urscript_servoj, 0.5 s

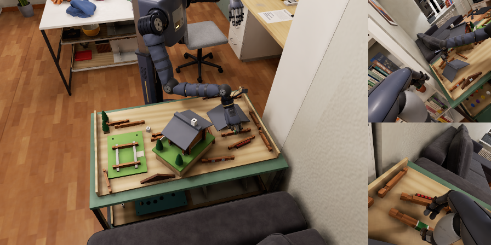R joints 23 14 -5 84 -10 -75 60, 624 -335 65, 17 13 -98, 61 -79 0, 24, tips 14 28 124, 24 67 126, 6 67 125, -10 40 66, -22 39 60. L joints 30 66 -6 135 99 -71 -6, 389 190 379, 13 -22 -97, -48 84 -26, 96, tips 15 12 123, 21 -106 124, 4 -106 125, -13 -107 122, -28 -104 102. Torso joints 719. Base. Camera 761 -1304 1144, -28 61 -74, 91 42 -1
servoj([0.3939, 0.2363, -0.0904, 1.4576, -0.1707, -1.3067, 1.0465]) # right
rq_move(192) # right
set_thumb([0.014, 0.028, 0.124]) # right
set_index([0.024, 0.067, 0.126]) # right
set_middle([0.006, 0.067, 0.125]) # right
set_ring([-0.010, 0.040, 0.066]) # right
set_little([-0.022, 0.039, 0.060]) # right
servoj([0.5278, 1.1470, -0.1052, 2.3521, 1.7212, -1.2470, -0.1089]) # left
rq_move(0) # left
set_thumb([0.015, 0.012, 0.123]) # left
set_index([0.021, -0.106, 0.124]) # left
set_middle([0.004, -0.106, 0.125]) # left
set_ring([-0.013, -0.107, 0.122]) # left
set_little([-0.028, -0.104, 0.102]) # left
set_torso([0.719])
set_base([0.000, 0.000, 0.0000])

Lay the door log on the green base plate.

servoj([0.3954, 0.2419, -0.0936, 1.4520, -0.1657, -1.3013, 1.0500]) # right
rq_move(193) # right
set_thumb([0.015, 0.028, 0.124]) # right
servoj([0.5248, 1.1475, -0.1043, 2.3524, 1.7204, -1.2457, -0.1103]) # left
set_base([0.000, 0.000, -0.0003])
